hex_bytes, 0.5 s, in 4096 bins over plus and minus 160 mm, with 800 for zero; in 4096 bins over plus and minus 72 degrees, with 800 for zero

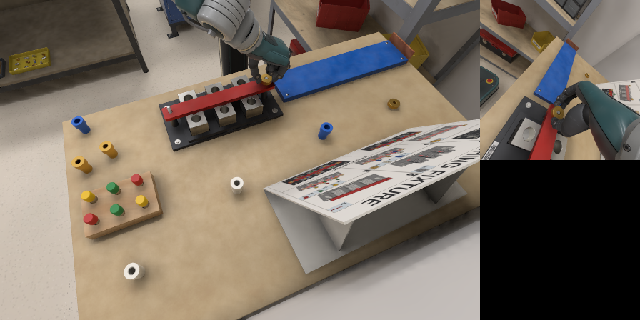R 66 454 467, 0 100 0, 94 0 33, 22, tips 15 29 124, 24 64 125, 7 66 125, -10 41 57, -21 40 52. Base. Camera 1386, 0 89 46, 100 0 0

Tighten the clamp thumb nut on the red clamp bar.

7FD800809807807C29ECF8008008008008008008008008007F68167E87F980F7FB800800800
